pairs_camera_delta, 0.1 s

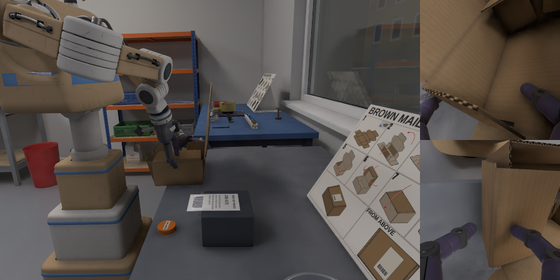R -108 60 808, 18 80 58, -2 -59 81, 42, tips 0 -25 146, 0 34 146. L -58 63 1034, 54 51 -67, -79 59 -19, 90, tips 0 46 143, 0 -60 146. Base. Camera 364, -3 -96 -26

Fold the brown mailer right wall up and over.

R: position x=+0 y=+15 z=+2 rotation rx=-1.0 ry=-0.1 rz=+0.3 grip=-8 index index_x=+0 index_y=-10 index_z=+0 | L: position x=-1 y=+3 z=+3 rotation rx=+0.8 ry=+0.0 rz=-0.2 grip=+2 thumb thumb_x=+0 thumb_y=+3 thumb_z=+0 index index_x=+0 index_y=+1 index_z=+1 | base forward=+0 left=+0 turn_left=+0.0
